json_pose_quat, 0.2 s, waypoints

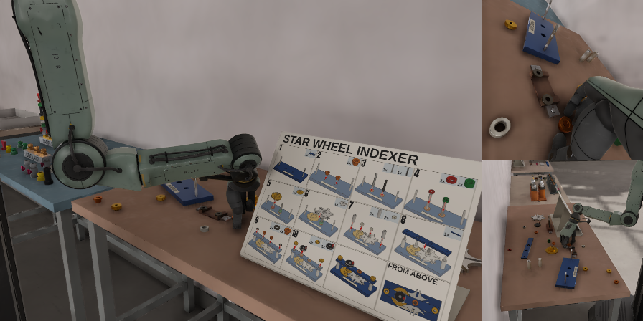R 467 18 -3, 0 0 -100, 50 86 0, 21, tips 22 28 129, 23 84 129, 8 52 89, -14 49 79. Base. Camera 7 -821 442, 47 84 -27, 87 -49 -1
{"arm": {"position": [0.467, 0.018, -0.003], "rotation": [0.000, -0.261, -0.965, -0.002], "gripper": 0.021, "thumb": [0.022, 0.028, 0.129], "index": [0.023, 0.084, 0.129], "middle": [0.008, 0.052, 0.089], "ring": [-0.014, 0.049, 0.079]}, "base": [0.000, 0.000, 0.000]}

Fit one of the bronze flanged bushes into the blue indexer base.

{"arm": {"position": [0.467, 0.018, -0.007], "rotation": [0.001, -0.261, -0.965, -0.001], "index": [0.023, 0.084, 0.131], "middle": [0.008, 0.052, 0.090]}}
